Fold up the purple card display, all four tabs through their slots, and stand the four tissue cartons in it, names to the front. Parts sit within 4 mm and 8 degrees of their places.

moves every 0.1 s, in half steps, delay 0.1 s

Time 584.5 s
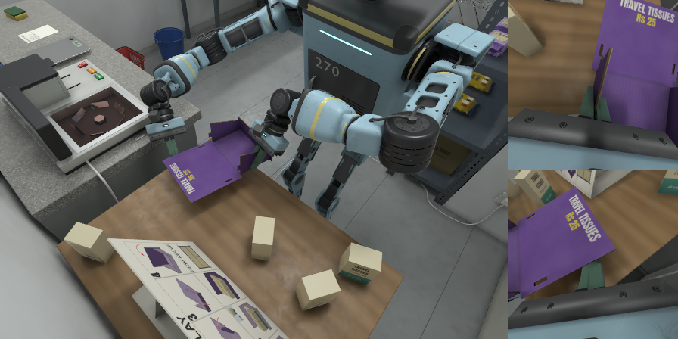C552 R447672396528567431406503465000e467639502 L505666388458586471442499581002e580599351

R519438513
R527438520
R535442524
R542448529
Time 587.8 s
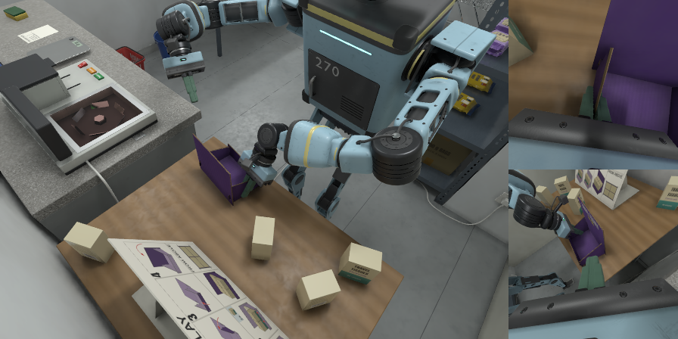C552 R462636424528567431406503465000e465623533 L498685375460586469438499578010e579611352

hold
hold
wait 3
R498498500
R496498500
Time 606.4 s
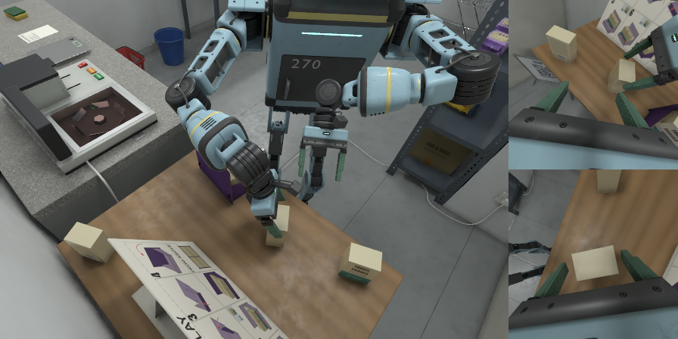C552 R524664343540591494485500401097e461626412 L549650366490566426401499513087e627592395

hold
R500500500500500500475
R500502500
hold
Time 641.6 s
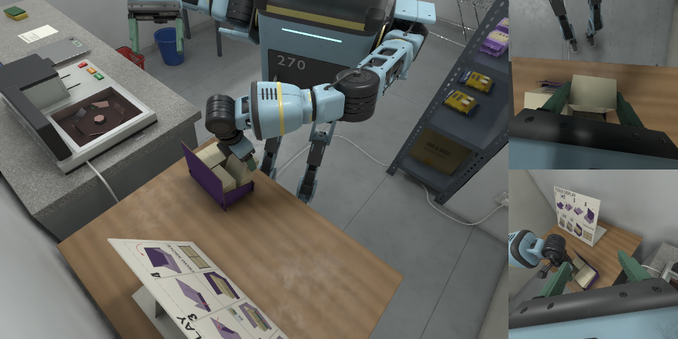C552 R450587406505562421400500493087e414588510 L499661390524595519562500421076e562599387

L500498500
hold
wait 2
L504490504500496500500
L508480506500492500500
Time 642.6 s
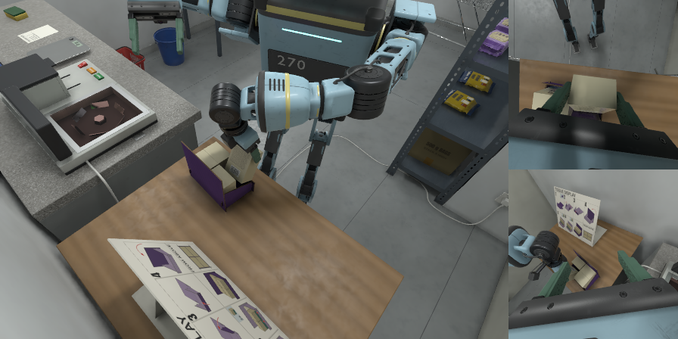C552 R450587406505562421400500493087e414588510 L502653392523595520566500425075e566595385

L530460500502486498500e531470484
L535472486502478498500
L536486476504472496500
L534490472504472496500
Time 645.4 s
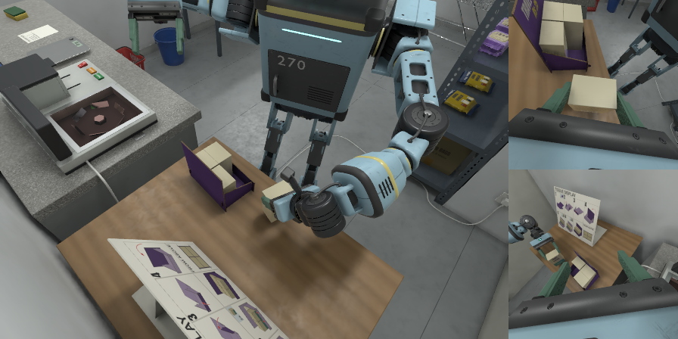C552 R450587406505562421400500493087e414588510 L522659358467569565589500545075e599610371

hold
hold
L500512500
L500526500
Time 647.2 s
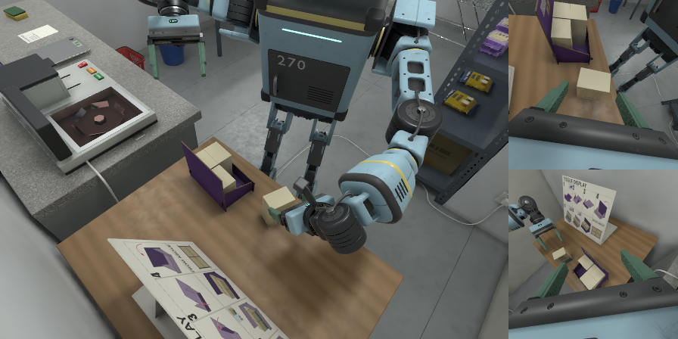C552 R463600398512563423401500485097e414585501 L528653347466569565589500546087e594608372

R573562460500486500500 L502490492
R573564458502488500500
R571564458502488500500
R571564460500486500500e517506421
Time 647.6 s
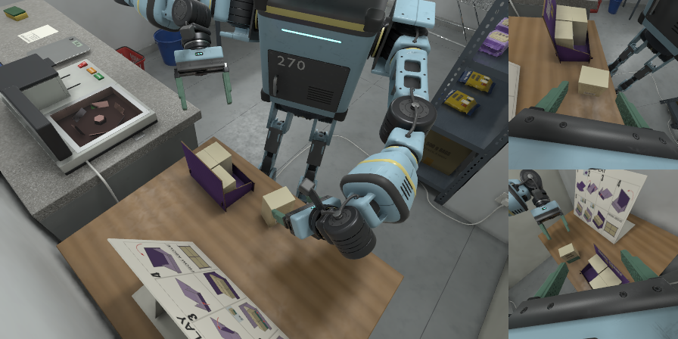C552 R479614389519563425403500476097e415584486 L529650345467569565589500546087e591607373

R571564460500486500500e521506421
R571562460500488500500
R571564460500488500500
R571566460500488500500
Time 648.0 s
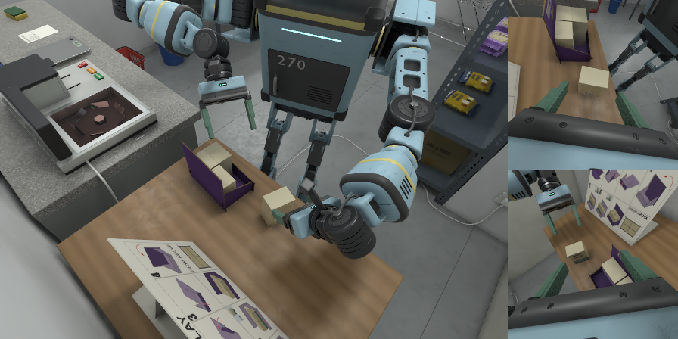C552 R495627380526563427406500466097e420586468 L529650345467569565589500545087e590607373

R571564460500486500500e541530422
R571562460502486500500e545530427
R569562460500488500500e546536431
R561564458500492500500
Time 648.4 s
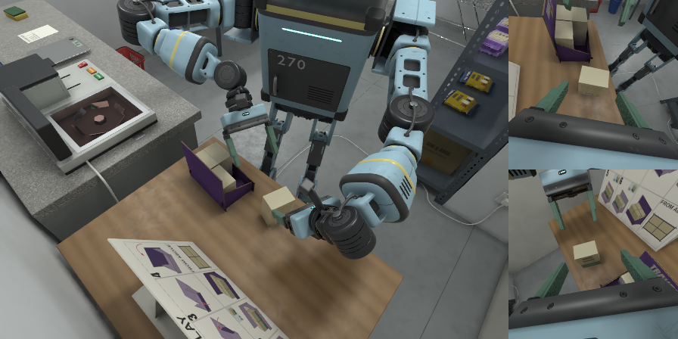C552 R510642371533564431410500457097e428593450 L529650345467569565589500546087e590607373

R551562455500494500500
R534550460500496500500
R522542469
R509522483
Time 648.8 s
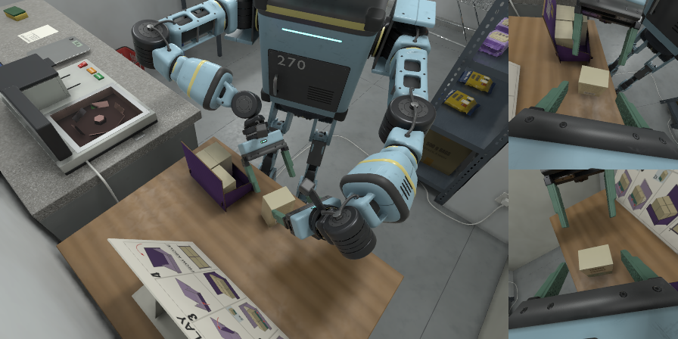C552 R521655362536565433412500453097e437602439 L529650344467569565589500546087e590607373

R502506494
hold
hold
R504512494e506502494
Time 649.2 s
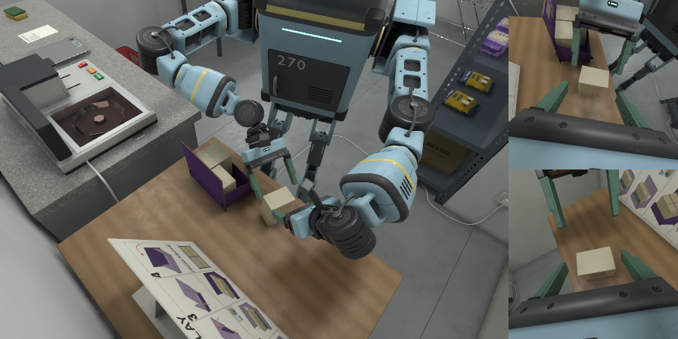C552 R523658360536564433412500453097e439605437 L529650345467569565589500546087e590607373

R509522487500502500500e515510489
R511524481e517514485
R511516483
R505510488
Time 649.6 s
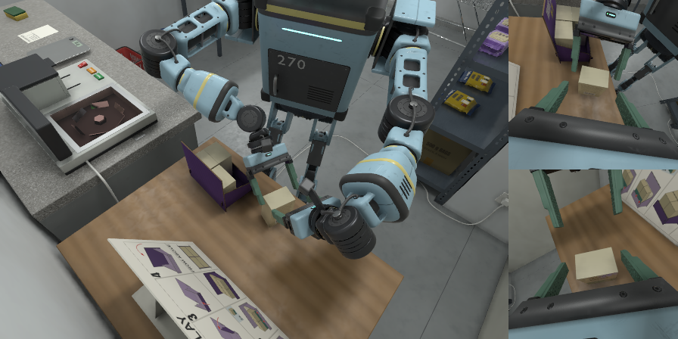C552 R524661357536564432412500453097e442606435 L529650345467569565589500545087e590607373

hold
hold
hold
R500502500500500500475
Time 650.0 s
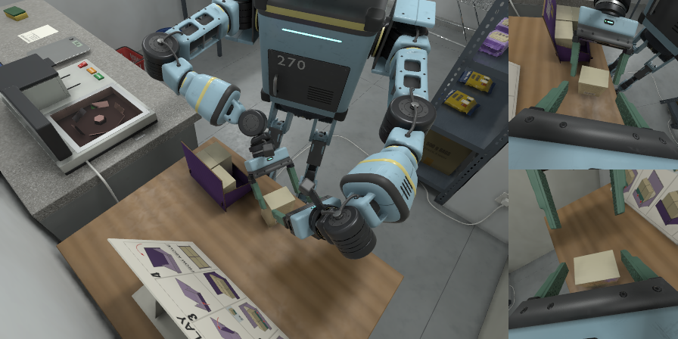C552 R525662356536564432412500453097e443607434 L529650345467569565589500546087e590607373

hold
R500502500
hold
hold
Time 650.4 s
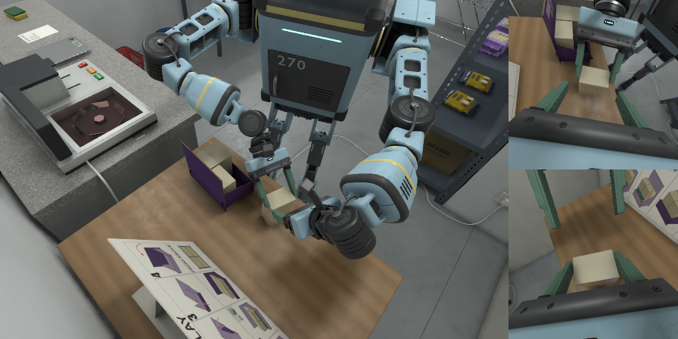C552 R525662356536564432412500453074e443607434 L529651345467569565589500546087e590607373

R500496500
R500474500
R500448500500502500500
R496426502500504500500e496448504
R494418506500510500500e496442506
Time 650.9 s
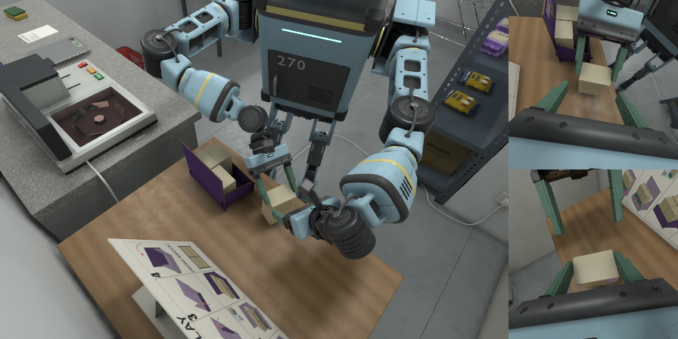C552 R525657356536564432411500454074e443604434 L529651345467569565589500546087e590607373

R485430511500520500500e496458508
R477454519500530500500e496478506
R473470522500536500500
R471482522500536502500
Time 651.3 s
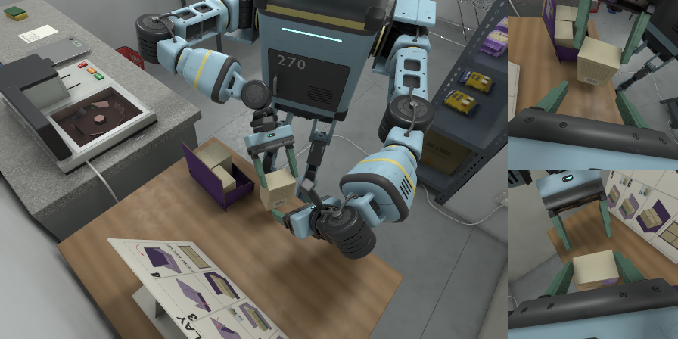C552 R522643358526564428406501467074e442595436 L529651345467569565589500545087e590607373

R473484522498536502500
R472486524500538500500
R472486524500538500500
R472484524500536500500e515484491
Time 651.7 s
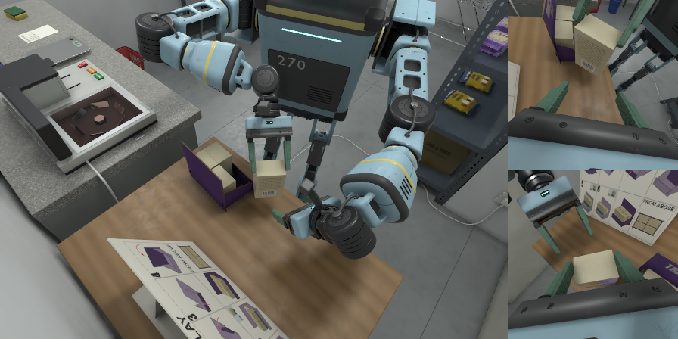C552 R516639363505564424400500494074e442594435 L529650345467569565589500546087e590607373

R472486526500536500500e515482491
R470486526500536502500e517486489
R472486526500536502500e519488489
R472486526500538500500
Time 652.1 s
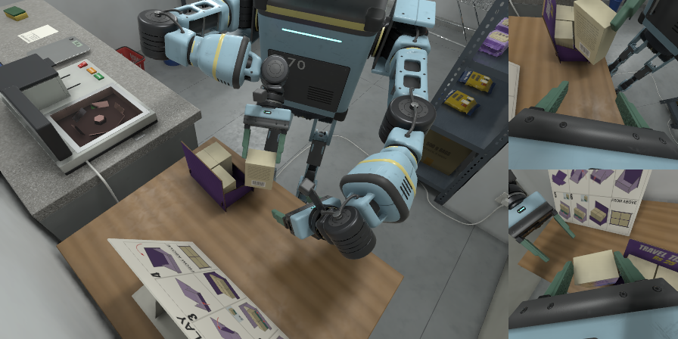C552 R509636369484564425402500521074e445591433 L529651345467569565589500546087e590607373

R472484528500538500500
R472488528502536500500
R472484528500536500500e519476491
R472486528500538502500e522460493
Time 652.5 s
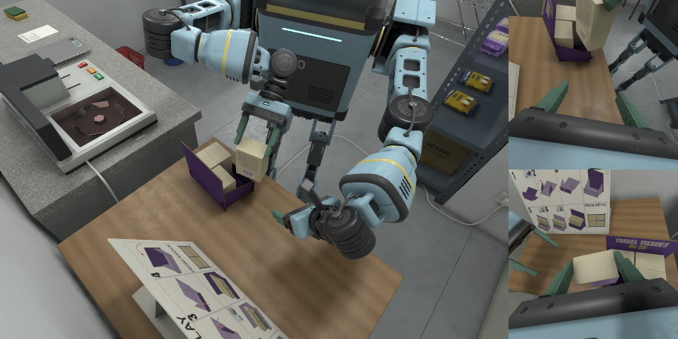C552 R503633375464564433412500547074e449589431 L529651345467569565589500546087e590607373

R474486528500536502500e524458495
R474488524500534500500e516458501
R473510512502526500500e508468502
R474520498500516500500e506480502
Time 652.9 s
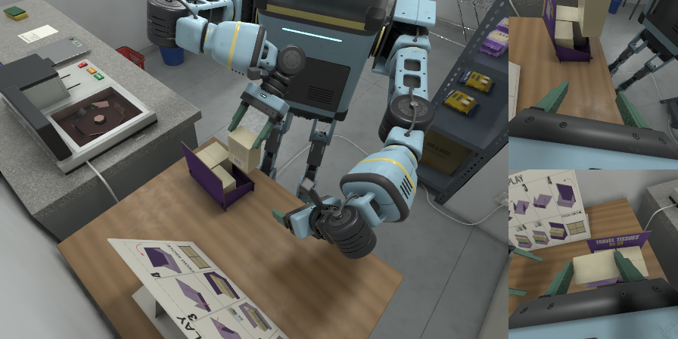C552 R498630381447564444428500569074e453581430 L529651345467569565589500546087e590607373

R482516495e500490504
hold
hold
hold
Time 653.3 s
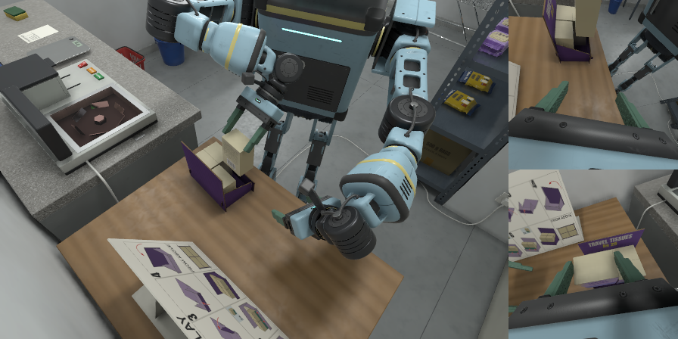C552 R494633381443564448433500574074e453578431 L529650344467569565589500546087e590607373

hold
hold
hold
hold
Le496512500
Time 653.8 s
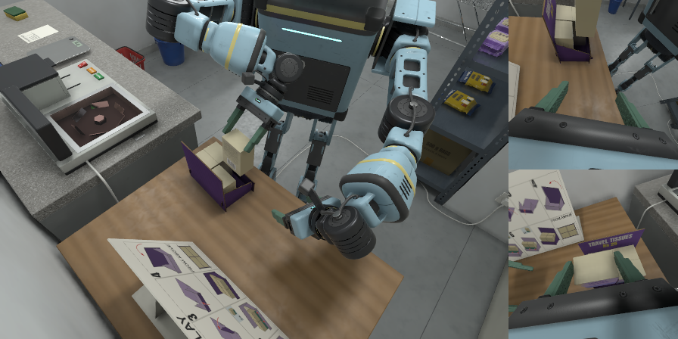C552 R494633381444564448433500574074e453578431 L529651345467569565589500546087e590607373

hold
Le498514500
hold
Le496514500
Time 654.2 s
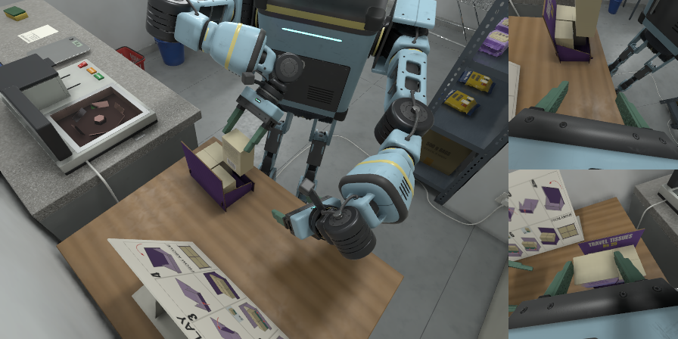C552 R494633381444564448433500574074e453578431 L529650344467569565589500546087e590609373

R496492504e502488504 L498500504498498498510
R487474509e495458520 L493502510494492496500
R477456517e492434536 L489498515490484495500
R468438524e481426551 L484496525486478493500
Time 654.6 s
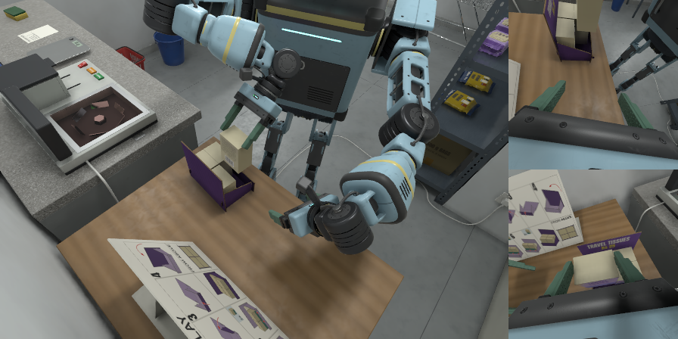C552 R492629382444564448432500574074e453574432 L528650346466571561587500549097e594612372

R460432528e469444556 L482500531485474489500
R452428527 L480496531485472487500e554506495
R444432525 L480494531485470487500e542498499
R433444520 L480498533485470487500
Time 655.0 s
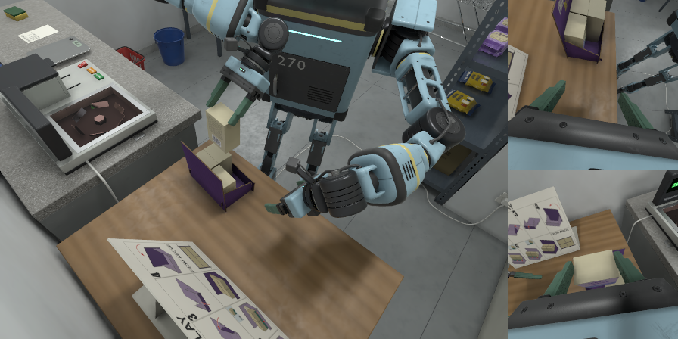C552 R483615388444564448432500574074e446562445 L524650352461580545576500565097e608613370

R423452515 L482494533485470485500
R415468511 L484498533487470483500
R407474506 L482494533487470485500
R404482502 L482494533489470483500
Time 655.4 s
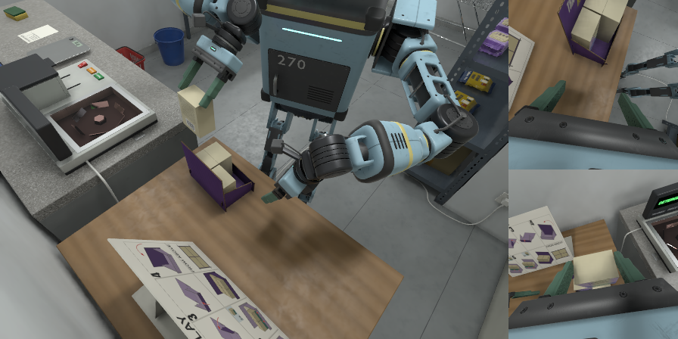C552 R466605391444564448432500574074e434561460 L520649359462589527559500581097e613610370

R404484500e456524567 L484494533489470481500
R406486500e462522566 L484496533491470481500
R410486501e465534556 L482496535493470484500
R422490501 L480496535493468484500
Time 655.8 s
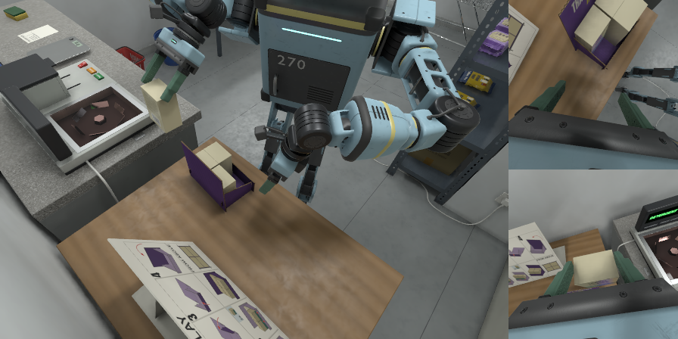C552 R445602391444564448432500574074e424567474 L517648367470594513539500592097e610604370

R440494500 L476496537495466486500
R468492500500500500500 L472496536497466488500
L470500538499464490500
R502500500 L466502536500464494500
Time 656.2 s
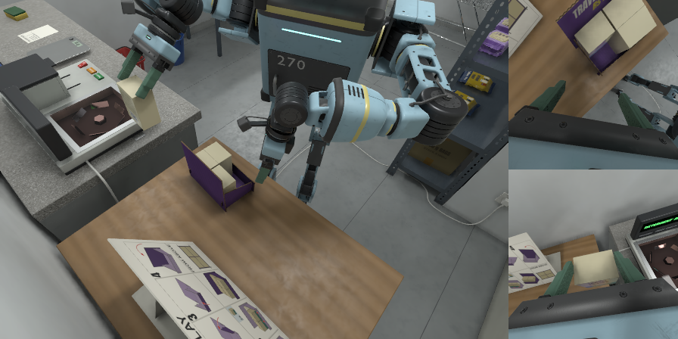C552 R434600392444564448432500574074e420572482 L511647375478597503515500599097e601600370

L462500536500464498500
L458502536500464500500
L456504535500464502500
L456506533498462504500
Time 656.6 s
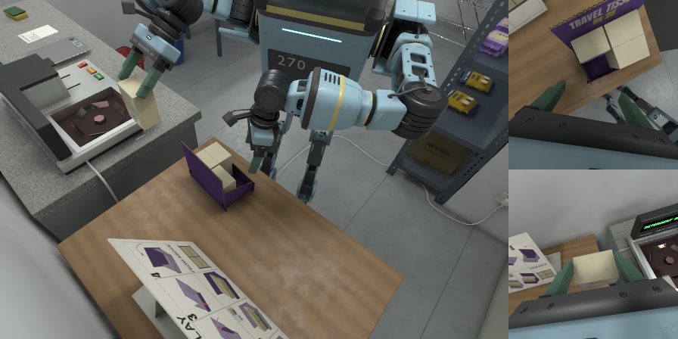C552 R434601392444564448433500574074e420572482 L502648383479598498488500599097e591598373

L456504533498462504500
L456504533498464504500
L456504533498464504500
L456504533498464506500e450490525
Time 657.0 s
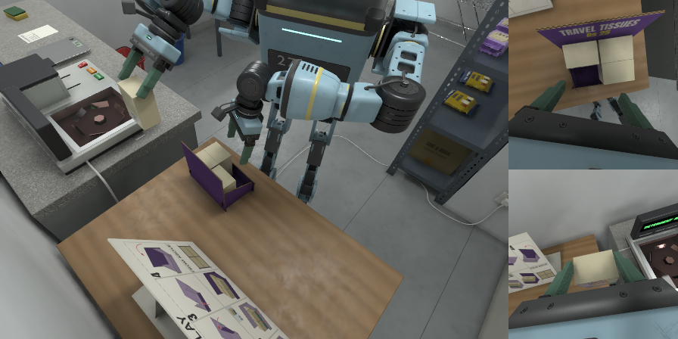C552 R434601392444564448433500574074e420572482 L493649390478597490461500592097e580597376

L456506533498464506500
L456514531498464504500
L458526526498468502500
L467538510498482502500
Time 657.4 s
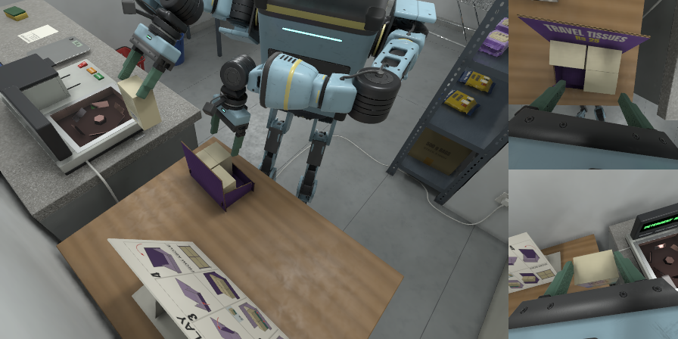C552 R434601392444564448433500574074e420572482 L483651397479596483438500578097e569596382

L480542497
L492528494
L498510496500500500500
L500500500
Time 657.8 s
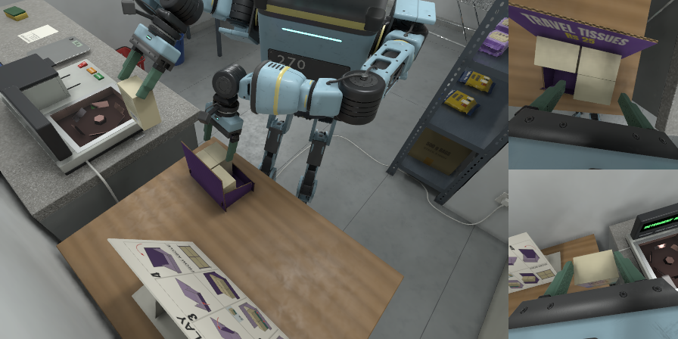C552 R434601391444564448432500574074e420572482 L479658397479596482434500575097e564600386

hold
hold
L500502500
L498514500
L496526500500498500500
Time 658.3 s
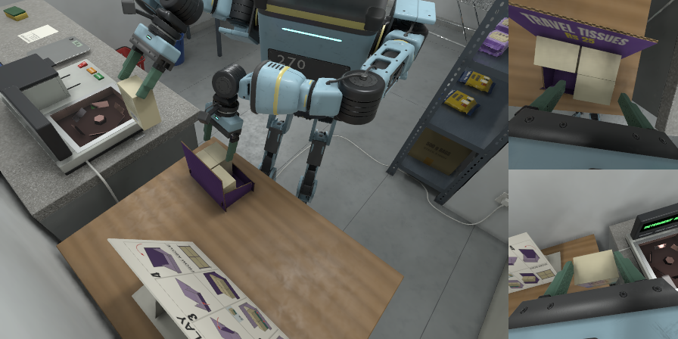C552 R434601392444564448432500574074e420572482 L479658397480596482434500575097e564600386

L494530500
L494528500
L496518500
hold
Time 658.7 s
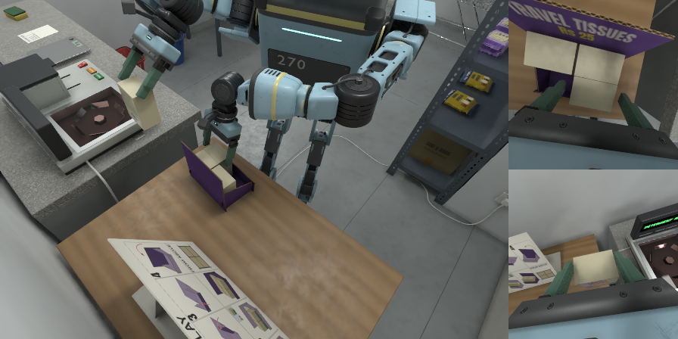C552 R434601392444564448433500574074e420572482 L478664397480596482433500574097e563603387

hold
L500500500500500500475
hold
hold
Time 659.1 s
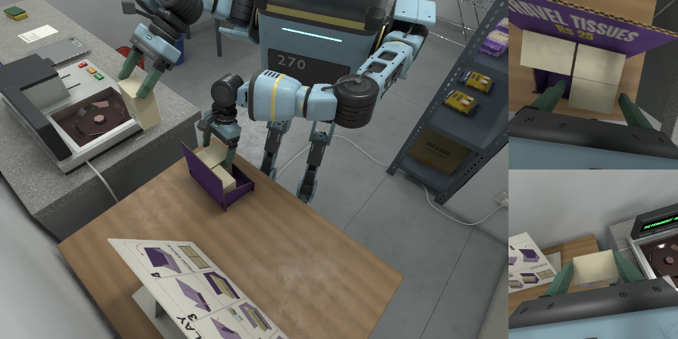C552 R434601392444564448432500574074e420572482 L478665397480596481433500574091e563604387

hold
hold
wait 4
L502496500
L502496502
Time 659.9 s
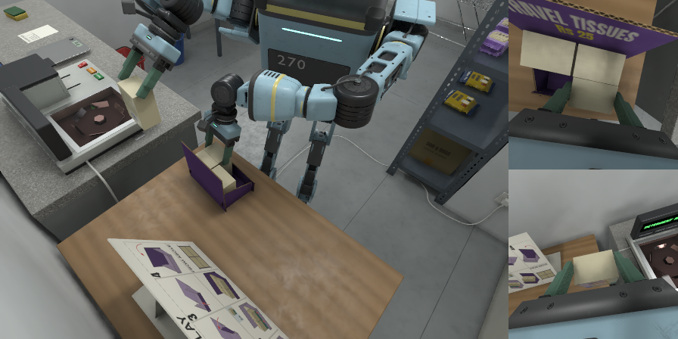C552 R434601392444564448432500574074e420572482 L478665397480596481433500574074e563604387

L504496504
L504498504
L504500502
L502504502
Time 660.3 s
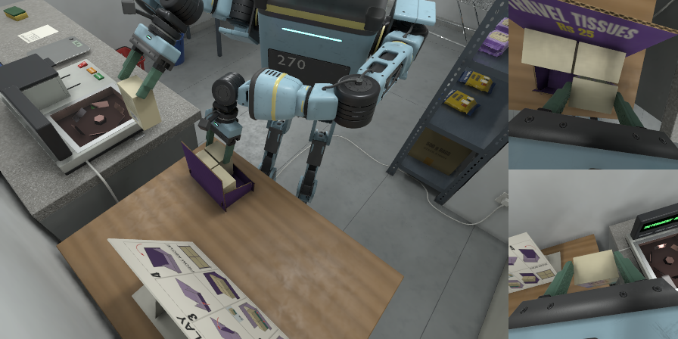C552 R434601392444564448432500574074e420572482 L479664397480596482433500574074e563603386

hold
hold
hold
L500500500500500500513
hold
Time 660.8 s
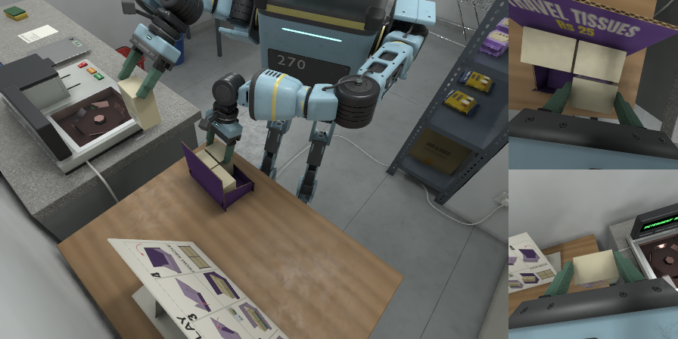C552 R434601392444564448432500574074e420572482 L479665398480596481433500574074e563604386

hold
hold
L502488502
L508466506
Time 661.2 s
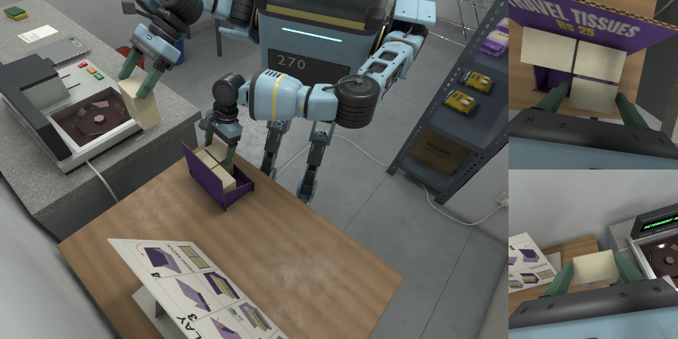C552 R434601392444564448432500574074e420572482 L479665398480596482433500574087e563604386

L515446509
L525434512
L544438499502504498523
L566454476502510498500
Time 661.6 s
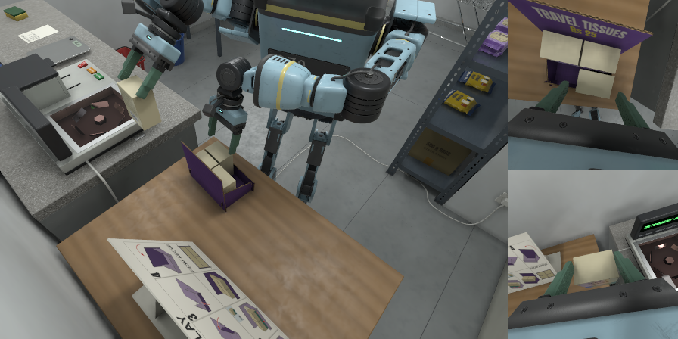C552 R434601392444564448432500574074e420572482 L483653400479596482433500575088e566598385

R516502499 L583470455504514496500
R542506499 L590480443504516496500
R570508498 L590484439502516498500
R588510499 L590488439500516500500
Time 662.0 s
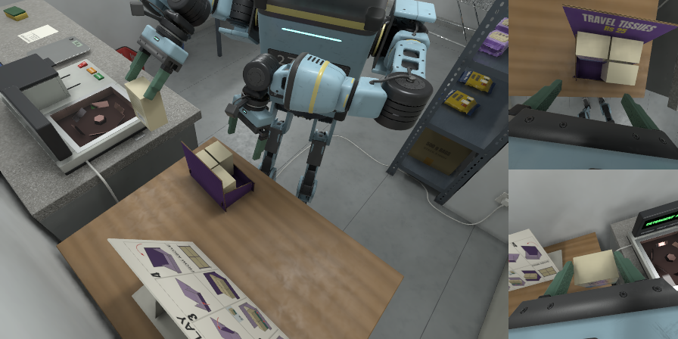C552 R440602391444564448433500574074e421571479 L501646390479597486442500581110e583594376

R598512498e540468434 L588488439496518504500
R600514498e546466431 L584490435493518512500e619500483
R598516498e552472429 L578490433491516517500
R596520496e557478427 L574490434489516523500
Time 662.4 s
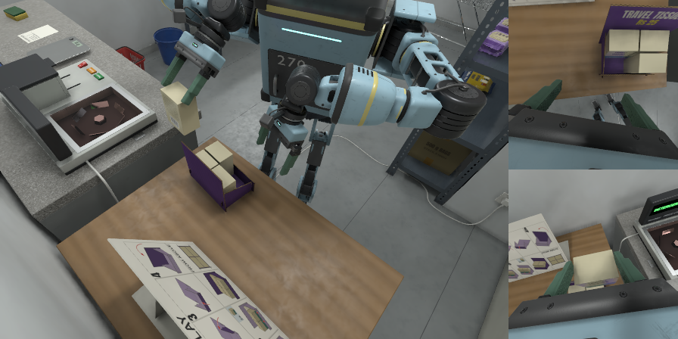C552 R461604391444564448432500574074e428565466 L519644376472595485453500588110e607594370

R589532491e561484428 L570496438488516527500
R581538487e566472440 L562490440486514531500
R569554484e566486440 L557498445488512531500
R557558479e556508439 L553494447488512533500
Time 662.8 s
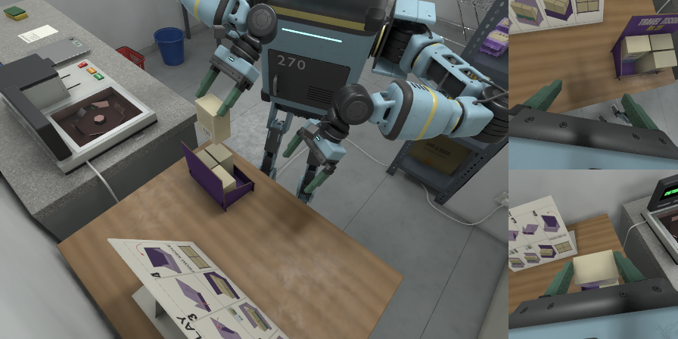C552 R480612389444564448432500574074e441560451 L534642363451585480463500593110e635599372

R547566477500500500500e548524439 L549496453490512529500
R540566474 L538494462493510524500
R534564476 L523498477495506514500
R529556480 L509496489
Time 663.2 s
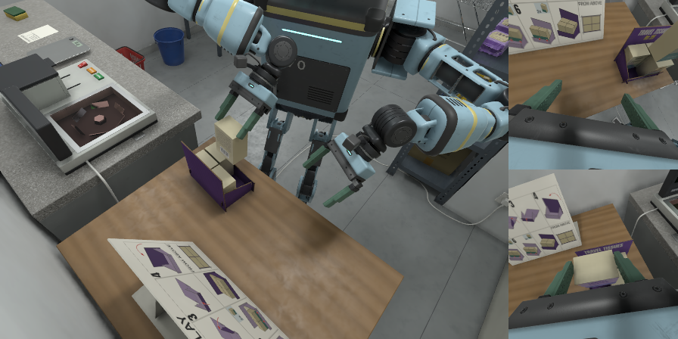C552 R490626384443564448433500574074e452564438 L544641353433572479470500596110e654605380

R521540485 L502500498500500502500
R508518493
R502502498
hold
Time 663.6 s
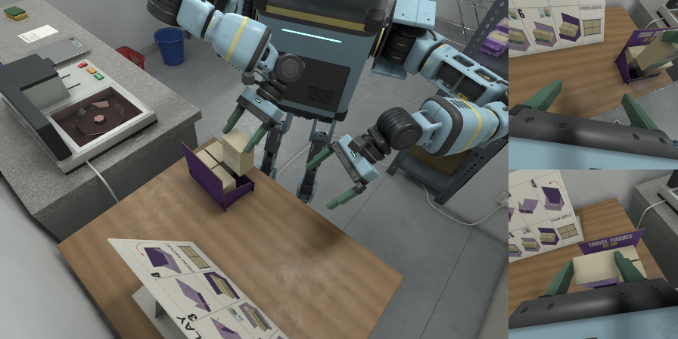C552 R494633381443564448433500574074e457569432 L545641353432570479471500596110e657606382

hold
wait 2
L498502500
hold
hold
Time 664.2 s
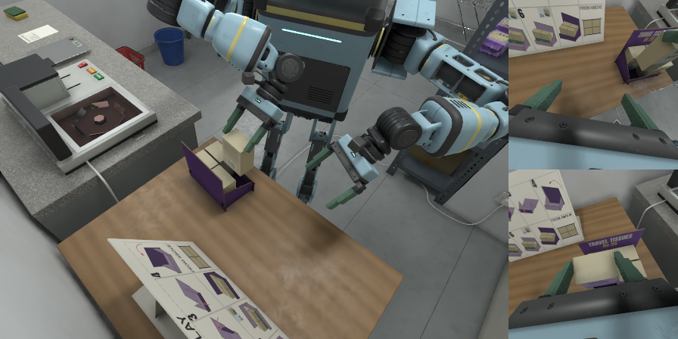C552 R494633381444564448433500574074e457569432 L544641353432571479471500596110e656606382

hold
R496518504500502500500
R492536506
R486540505
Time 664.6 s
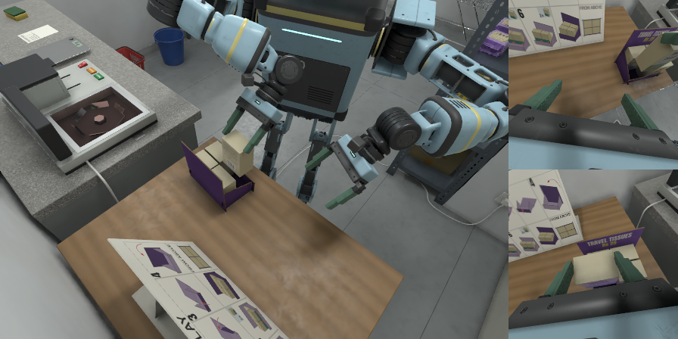C552 R493636382443564449433500574074e457570432 L544641353432571479471500596110e656606381

R482534501
R488538501e500518494
R494544502e505520490 L500500502
R500548500e507526486
